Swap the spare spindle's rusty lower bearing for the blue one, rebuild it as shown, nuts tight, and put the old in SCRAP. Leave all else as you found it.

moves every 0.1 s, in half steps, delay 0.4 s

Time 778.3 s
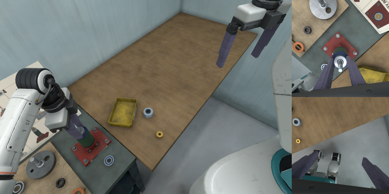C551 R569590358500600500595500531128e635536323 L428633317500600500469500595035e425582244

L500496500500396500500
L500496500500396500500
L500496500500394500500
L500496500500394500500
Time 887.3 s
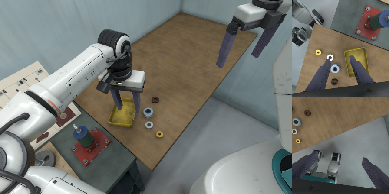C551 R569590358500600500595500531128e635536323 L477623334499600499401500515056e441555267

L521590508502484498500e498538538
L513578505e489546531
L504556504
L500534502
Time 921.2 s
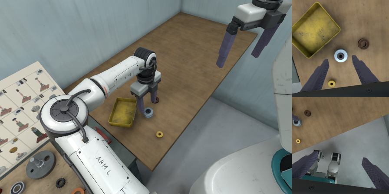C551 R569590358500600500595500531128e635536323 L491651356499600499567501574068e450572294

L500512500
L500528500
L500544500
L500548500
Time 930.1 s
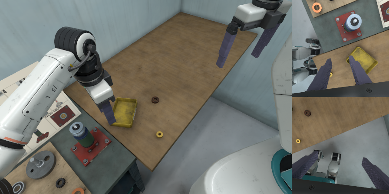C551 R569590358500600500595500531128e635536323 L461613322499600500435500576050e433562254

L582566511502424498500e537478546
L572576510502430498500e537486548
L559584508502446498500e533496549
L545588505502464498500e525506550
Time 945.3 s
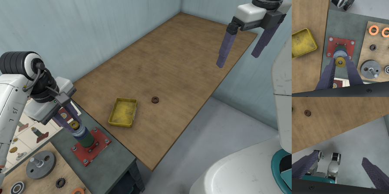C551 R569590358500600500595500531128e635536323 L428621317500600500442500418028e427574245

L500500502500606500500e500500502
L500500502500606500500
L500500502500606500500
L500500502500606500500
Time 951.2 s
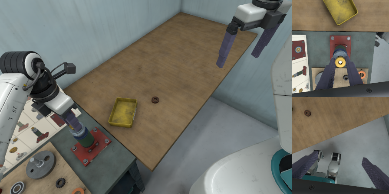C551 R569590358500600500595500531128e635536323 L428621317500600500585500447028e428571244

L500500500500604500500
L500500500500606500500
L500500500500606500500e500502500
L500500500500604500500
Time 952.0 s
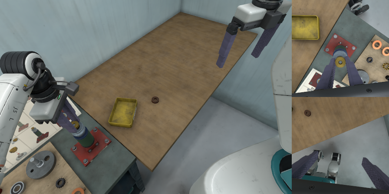C551 R569590358500600500595500531128e635536323 L428621317500600500489500401028e428572245

L500500502500606500500
L500500502500604500500
L500500502500604500500
L500500502500606500500e500502500
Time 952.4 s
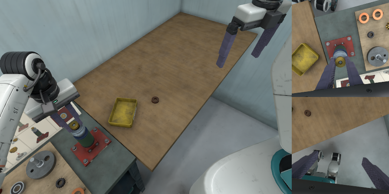C551 R569590358500600500595500531128e635536323 L428621317500600500415500448028e428573245

L500500502500606500500
L500500502500606500500
L500500502500606498500
L500500502500606498500e500500500
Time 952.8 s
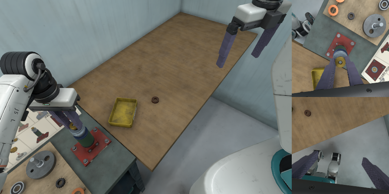C551 R569590358500600500595500531128e635536323 L428621317500600500403500526028e427575245

L500500502500606500500
L500500502500604500500
L502500500500604500500
L502500500500606500500e500500498
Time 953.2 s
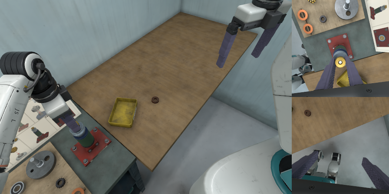C551 R569590358500600500595500531128e635536323 L428621317500600500453500588028e427576245

L502500500500606498500
L502500500500588500500
L500500500500548500500
hold
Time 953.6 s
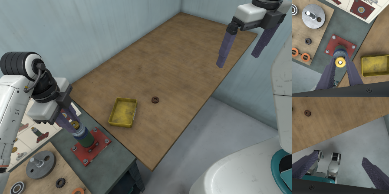C551 R569590358500600500595500531128e635536323 L428621317500600500522500598028e427577246

hold
L500500500500500500512
hold
hold
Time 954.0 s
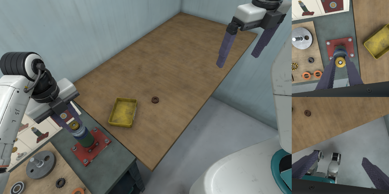C551 R569590358500600500595500531128e635536323 L428621317500600500567500574028e427577246

hold
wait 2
L500500500500496500500
L500500500500464500500
L500500500500422500500
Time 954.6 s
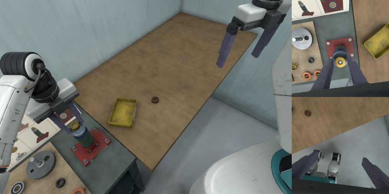C551 R569590358500600500595500531128e635536323 L428621317500600500567500574040e427577246

L500500500500402500500e502492500
L500500500500398500500
L502500500500396500500
L500500500500396500500
L500500500500398500500e502494498
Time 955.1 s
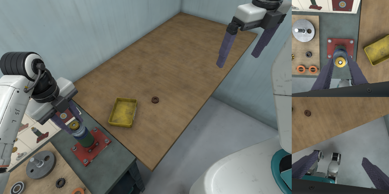C551 R569590358500600500595500531128e635536323 L428621317500600500533500594040e427576246

L500500500500398500500
L500500500500398500500
L500500500500398500500
L500500500500396500500e502492496
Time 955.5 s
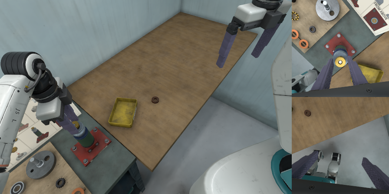C551 R569590358500600500595500531128e635536323 L428621317500600500465500594040e427576246

L500500500500396500500
L500500500500398500500
L500500500500398500500
L500500500500396502500e502494498
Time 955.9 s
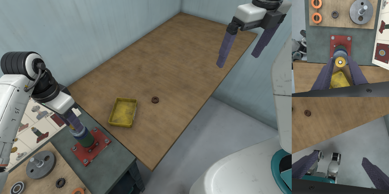C551 R569590358500600500595500531128e635536323 L428621317500600500409500541040e427575246

L500500500500396502500
L500500500500398500500
L500500500500398500500e504490496
L500500500500396500500
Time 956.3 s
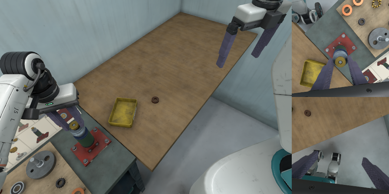C551 R569590358500600500595500531128e635536323 L428621317501600500407500463040e427574245

L500498500500396500500
L500500500500398500500
L500500500500398500500
L500500500500398500500e504490498
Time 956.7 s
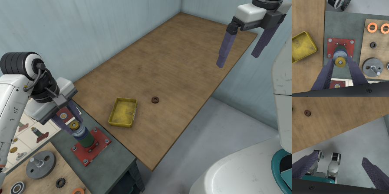C551 R569590358500600500595500531128e635536323 L428622317500600500462500408040e428573245

L500500500500400500500
L500500500500432500500
L500500500500474500500
L500500500
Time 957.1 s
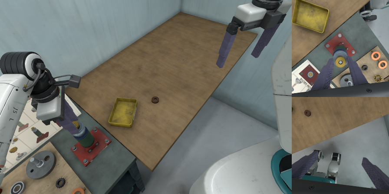C551 R569590358500600500595500531128e635536323 L428621317500600500539500408040e428572244

L500500500500500500460
hold
hold
hold
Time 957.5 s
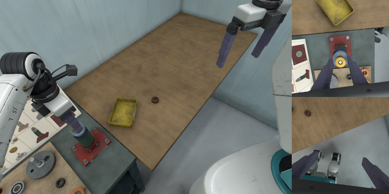C551 R569590358500600500595500531128e635536323 L428621317500600500579500439040e428571244

hold
hold
L500500500500504500500
L500500500500536500500
L500500500500576500500
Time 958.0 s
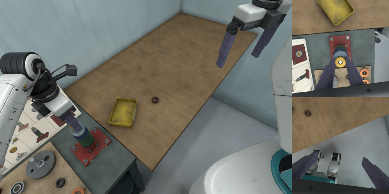C551 R569590358500600500595500531128e635536323 L428621317500600500579500439029e428571244

L500500500500596500500
L500500500500600500500e500498502
L500500500500600500500
L500500500500600500500
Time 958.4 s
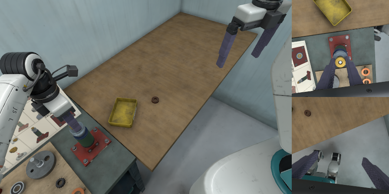C551 R569590358500600500595500531128e635536323 L428621317500600500571500430029e428571244

L500500500500602500500
L500500500500602500500
L500500500500600500500e500500502
L500500500500600500500
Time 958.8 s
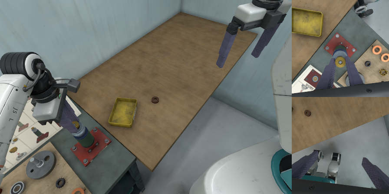C551 R569590358500600500595500531128e635536323 L428621317500600500503500400029e428572244

L500500500500602500500
L500500500500602500500
L500500502500600500500e500500498
L500500502500600500500
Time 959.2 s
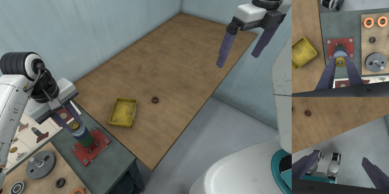C551 R569590358500600500595500531128e635536323 L428622317500600500432500426029e428573245

L500500502500600500500
L500500500500602500500
L500500500500602500500
L500500500500600500500e500500500
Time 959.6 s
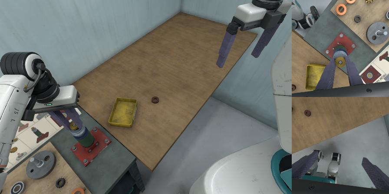C551 R569590358500600500595500531128e635536323 L428622317500600500400500495029e427574245

L500500502500594500500
L500500502500588500500
L500500500500580500500
L500500500500570500500
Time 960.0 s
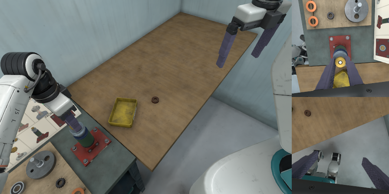C551 R569590358500600500595500531128e635536323 L428622317500600500433500574029e427576245

L500500500500560498500
L500500500500554500500e502494498
L500500500500552500500
L502500500500550500500
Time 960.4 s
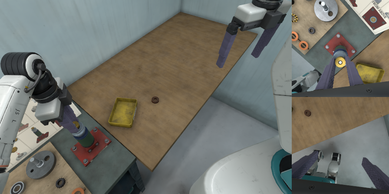C551 R569590358500600500595500531128e635536323 L428622317500600500491500600029e427577246

L500500500500550500500
L500500500500548500500
L500500500500534500500
hold
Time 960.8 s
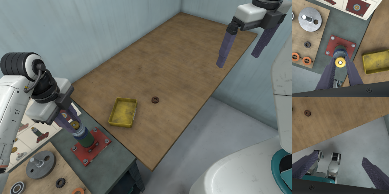C551 R569590358500600500595500531128e635536323 L428622317500600500527500596028e427576245

hold
L500500500500502500519
hold
hold
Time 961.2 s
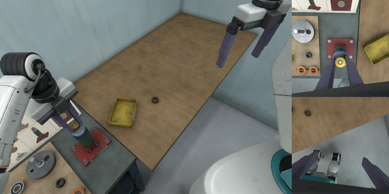C551 R569590358500600500595500531128e635536323 L428622317500600500555500584029e427577246

hold
hold
hold
hold
L500486500
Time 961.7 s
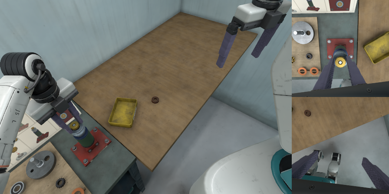C551 R569590358500600500595500531128e635536323 L428622317500600500556500583046e427577246

L502470500
L507464505500502500500
L511466509500504500500
L524474521500504500500
L540482534500504500512
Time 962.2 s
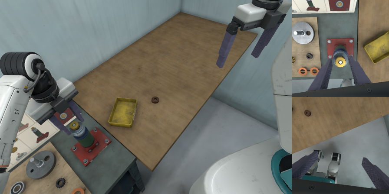C551 R569590358500600500595500531128e635536323 L428621317500600500556500583048e427577246

L553488543498504500500
L561492548e521470546
L570496555500504500500
L577500562502504500500
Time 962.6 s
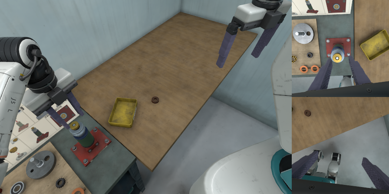C551 R569590358500600500595500531128e635536323 L431613320500600500558500581048e428573250

L582508568502504500500
L584512567
L584516565502504500500e544482568
L582522566
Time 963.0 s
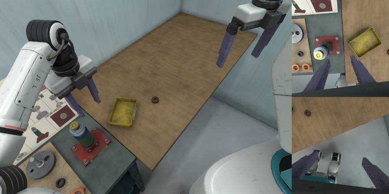C551 R569590358500600500595500531128e635536323 L446611332500600499561501579060e434566264

L579528564502504498500
L579532564500504498500
L577538562500504500500
L575546560502504500500
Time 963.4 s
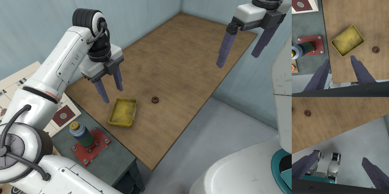C551 R569590358500600500595500531128e635536323 L463614346499600500563501578060e441563276

L571556557
L564566553502504500500
L555576546e545530541
L546584539502502500500
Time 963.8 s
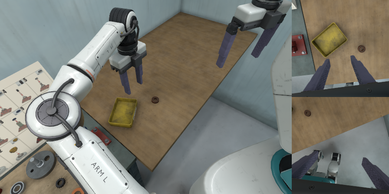C551 R569590358500600500595500531128e635536323 L480621360500600499565501576060e453565292

L533588529
L520590518
L509572509
L502548502
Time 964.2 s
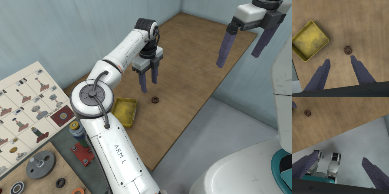C551 R569590358500600500595500531128e635536323 L495636372500600499567501575060e465571304

L500524500
hold
hold
L500508498
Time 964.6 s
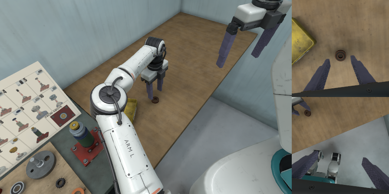C551 R569590358500600500595500531128e635536323 L500654377500600499567500574060e469580309

L500518498
L498526500
L498528502
L500526500
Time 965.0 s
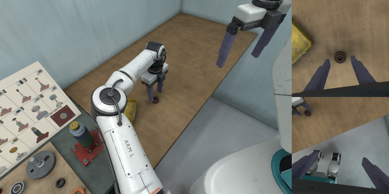C551 R569590358500600500595500531128e635536323 L500657377500600500567500574060e468582309

L500518500
L500508500
hold
hold
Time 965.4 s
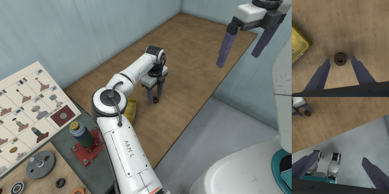C551 R569590358500600500595500531128e635536323 L500663377500600500567500574060e468585310

L500500500500500500460
L500500500500500500460
L500500500500500500460
L500500500500500500460
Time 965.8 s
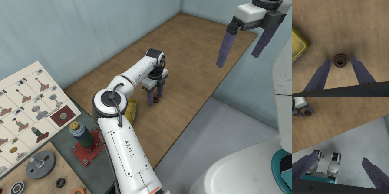C551 R569590358500600500595500531128e635536323 L500665376500600500567500574060e468585310

L500500500500500500490
L500500500500500500490
L500500500500500500490
hold
hold
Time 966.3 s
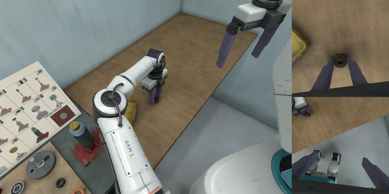C551 R569590358500600500595500531128e635536323 L500665376500600500567500574039e468585310

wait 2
L500484500
L500466500
L496446498500496500500
L487432493500492500500
L468428483500488500500e480456480
L451432475500486500500
L436444467500484500500
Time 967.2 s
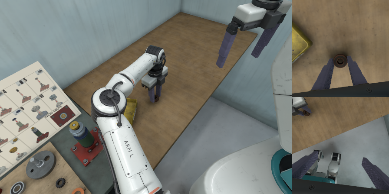C551 R569590358500600500595500531128e635536323 L500660376500600500567500575039e468584310

L425458462498482500500
L417470459498484500500
L415480459498484500500
L415492459498486500500
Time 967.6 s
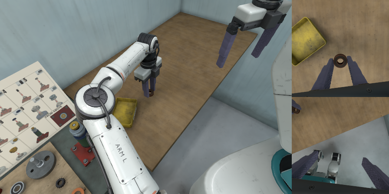C551 R569590358500600500595500531128e635536323 L492645372500600501559499581039e463575304

L419504460500490500500
L436514467e463504460
L455520477e477504474
L477524488
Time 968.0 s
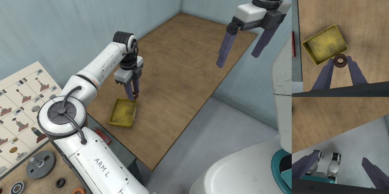C551 R569590358500600500595500531128e635536323 L474639363500600500548500588039e450572293

L494524497
L500514500
L500504500
hold
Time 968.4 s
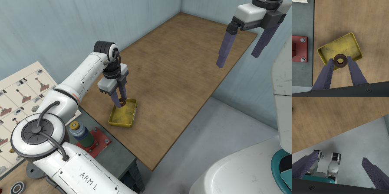C551 R569590358500600500595500531128e635536323 L461642356500600500546500589039e441573284

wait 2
L500516500
L500534500
L500554500
L500564500
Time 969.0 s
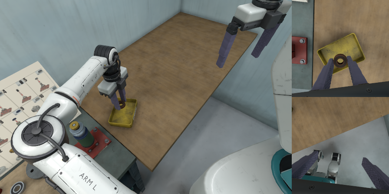C551 R569590358500600500595500531128e635536323 L461645356500600500546500589039e441575284

L500560500
L500546500
L500530500
L500520500
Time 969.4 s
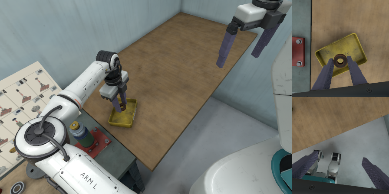C551 R569590358500600500595500531128e635536323 L461654356500600500546500589039e440579285

L500510500
hold
hold
L500502500500500500519
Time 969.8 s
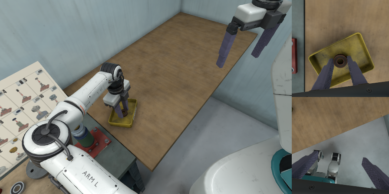C551 R569590358500600500595500531128e635536323 L461663356500600500546500589039e439583285

hold
hold
hold
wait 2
L500492500
